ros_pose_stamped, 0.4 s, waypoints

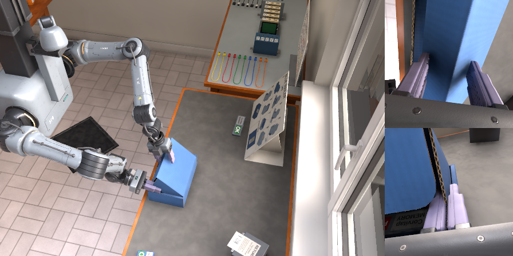R 545 -116 845, 97 -1 -25, -2 -100 -1, 6. L 547 2 911, 24 0 -97, 97 0 24, 55. Base. Camera 906 -1010 2310, -15 65 -74, 97 23 0
right_pose: {position: {x: 0.5446, y: -0.1164, z: 0.8453}, orientation: {x: 0.789, y: -0.011, z: 0.614, w: 0.001}}
right_gripper: {position: 0.0063}
left_pose: {position: {x: 0.5472, y: 0.0018, z: 0.9114}, orientation: {x: 0.704, y: 0.700, z: 0.084, w: 0.085}}
left_gripper: {position: 0.0548}
base: {forward: 0.0000, left: 0.0000, turn_left: 0.000}

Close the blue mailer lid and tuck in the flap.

right_pose: {position: {x: 0.5438, y: -0.1159, z: 0.8462}, orientation: {x: 0.789, y: -0.010, z: 0.615, w: 0.001}}
right_gripper: {position: 0.0223}
left_pose: {position: {x: 0.5471, y: 0.0025, z: 0.9081}, orientation: {x: 0.703, y: 0.701, z: 0.084, w: 0.084}}
left_gripper: {position: 0.0540}
base: {forward: -0.0002, left: 0.0000, turn_left: 0.000}
